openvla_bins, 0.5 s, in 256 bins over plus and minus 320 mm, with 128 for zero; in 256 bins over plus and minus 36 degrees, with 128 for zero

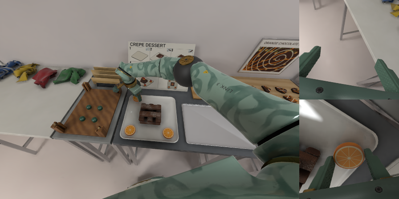R -80 -18 667, 15 55 82, -64 -58 50, 56. L -668 161 96, -63 9 77, 57 -62 54, 102. Base. Head -15 50. Camera 549, 0 -64 -77

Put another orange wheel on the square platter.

125 133 133 129 129 128 146 128 128 128 128 128 128 237 128 128 128 128 128
